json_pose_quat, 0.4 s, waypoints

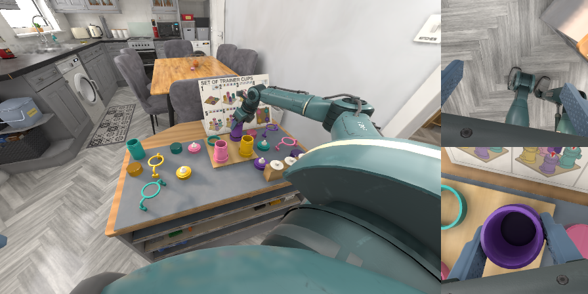R 545 -516 100, 42 4 -91, 8 -100 0, 57. L 419 279 199, -1 1 -100, 11 -99 -1, 110. Base. Head -38 41. Camera 95 -52 512, 59 -47 -66, -62 -78 0
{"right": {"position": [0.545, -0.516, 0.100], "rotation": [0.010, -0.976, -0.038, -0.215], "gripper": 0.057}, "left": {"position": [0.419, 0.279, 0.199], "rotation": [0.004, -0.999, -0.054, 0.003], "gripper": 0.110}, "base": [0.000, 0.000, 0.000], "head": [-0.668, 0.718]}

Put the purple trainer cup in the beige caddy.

{"right": {"position": [0.546, -0.516, 0.079], "gripper": 0.045}, "left": {"position": [0.419, 0.278, 0.199]}, "head": [-0.666, 0.718]}
